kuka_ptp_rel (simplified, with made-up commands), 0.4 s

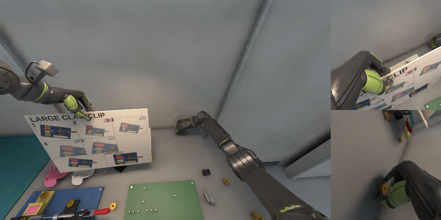R joints 48 17 -34 49 76 -65 -107, 630 -139 16, 46 8 -89, -16 99 0, 21, tips 15 22 124, 15 72 125, 7 43 74, -10 40 66, -21 39 60. L joints 90 73 -62 115 93 -80 50, 436 264 358, -11 -34 -94, -99 2 11, 0, tips 16 -33 124, 24 -49 125, 6 -47 125, -10 -42 58, -22 -41 52. Torso joints 455. Base. Head -3 39. Camera 110 -3 635, 78 -4 -63, -6 -100 0

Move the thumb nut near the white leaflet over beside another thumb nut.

R: PTP_REL {A1 -0.02, A2 -0.24, A3 0.07, A4 -0.80, A5 0.11, A6 0.23, A7 -0.68}
R: GRIP(22.0)
R: SET_thumb({thumb_x 0.1, thumb_y -1.0, thumb_z 0.0})
L: PTP_REL {A1 -0.01, A2 -0.16, A3 -0.05, A4 -0.15, A5 -0.07, A6 -0.02, A7 -0.01}
L: SET_middle({middle_x -0.1, middle_y 1.0, middle_z -1.3})
